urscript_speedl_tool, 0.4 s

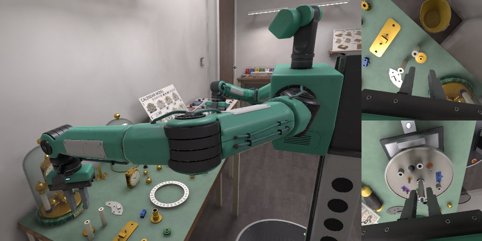R 169 446 1166, -16 93 -32, 90 0 -43, 19. L -328 424 504, 0 100 0, -100 0 -9, 27. Base. Camera 1383, -2 34 94, 100 7 0

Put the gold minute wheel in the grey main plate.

speedl(in_tool([-0.005, 0.000, -0.013, -0.01, 0.01, 0.00]), a=5) # right
rq_move(195) # right
speedl(in_tool([-0.002, -0.003, 0.008, 0.00, 0.00, 0.00]), a=5) # left
rq_move(193) # left
set_base([0.000, 0.000, 0.000])
